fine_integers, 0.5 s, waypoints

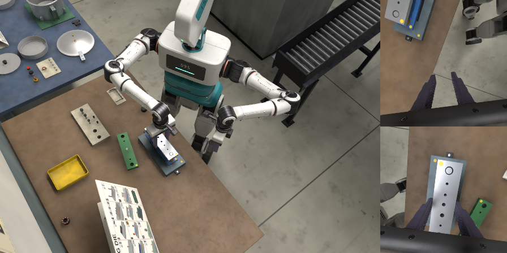R 463 20 122, 0 0 -100, 86 -50 0, 56. L 401 281 182, 0 0 -100, -100 1 0, 40. Base. Camera 1100 339 1453, -50 -14 -86, -39 92 7
46280,2022,12201,27215,15670,-42,5594,40109,28081,18154,-22045,22345,-20,4016,0,0,0

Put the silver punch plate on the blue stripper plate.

46164,2013,10167,27215,15682,-41,4394,40047,28078,18188,-22039,22341,-28,4016,2,3,5
